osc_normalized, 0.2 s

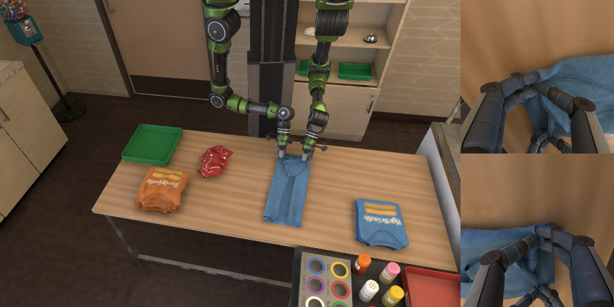R 271 43 17, -1 0 -100, -99 17 1, 0, tips 0 -4 139, 12 7 143, -12 8 143. L 301 165 17, -1 0 -100, 86 -51 -1, 0, tips 0 6 140, 12 -7 143, -12 -7 143. Base. Camera 1344 -116 1190, -68 -6 -73, -3 100 -6

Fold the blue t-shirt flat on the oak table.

[0.016, -0.004, 0.000, 0.000, 0.000, 0.000, 1.00, 0.000, 0.000, 0.000, 0.000, 0.000, 0.000, 0.000, -0.008, 0.002, 0.013, -0.009, 0.000, 0.000, 0.000, 0.000, 1.00, 0.000, 0.000, 0.000, 0.000, 0.000, 0.000, 0.000, 0.000, 0.000, 0.000, 0.000, 0.000]
